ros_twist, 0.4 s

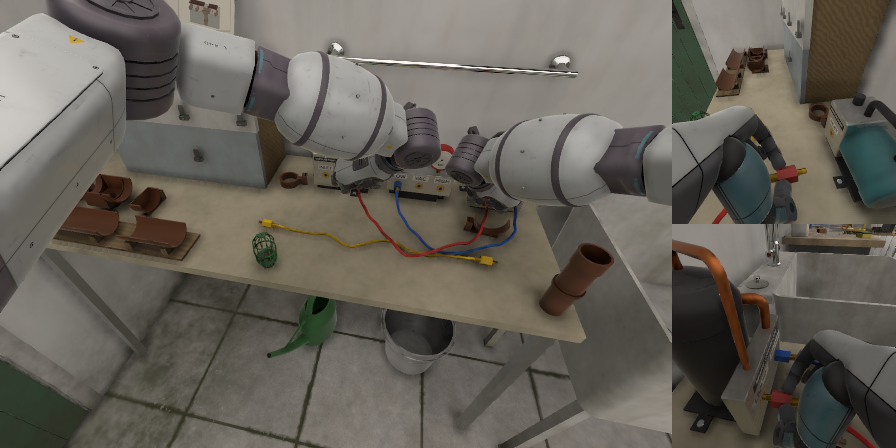R 972 -195 42, 48 9 -87, -2 -99 -11, 5, tips 21 39 133, 28 72 134, 9 56 79. L 853 140 118, 46 0 -89, 22 -97 11, 5, tips 23 -38 134, 27 -72 134, 9 -56 78. Base. Head 16 43. Camera 222 22 595, 70 19 -69, 27 -96 0

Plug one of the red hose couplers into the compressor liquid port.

right_twist: {linear: {x: 0.002, y: 0.002, z: 0.007}, angular: {x: 0.00, y: 0.00, z: 0.00}}
right_gripper: {position: 0.000}
right_thumb: {thumb_x: 0.001, thumb_y: 0.009, thumb_z: -0.006}
right_index: {index_x: 0.002, index_y: -0.008, index_z: -0.008}
right_middle: {middle_x: 0.000, middle_y: 0.000, middle_z: 0.004}
left_twist: {linear: {x: 0.000, y: 0.000, z: 0.000}, angular: {x: 0.00, y: 0.00, z: 0.00}}
left_gripper: {position: 0.000}
left_thumb: {thumb_x: 0.000, thumb_y: 0.000, thumb_z: 0.000}
left_index: {index_x: 0.000, index_y: 0.000, index_z: 0.000}
left_middle: {middle_x: 0.000, middle_y: 0.000, middle_z: 0.000}
cmd_vel: {linear: {x: 0.000, y: 0.000}, angular: {z: 0.000}}
head: {pan: 0.00, tilt: 0.00}
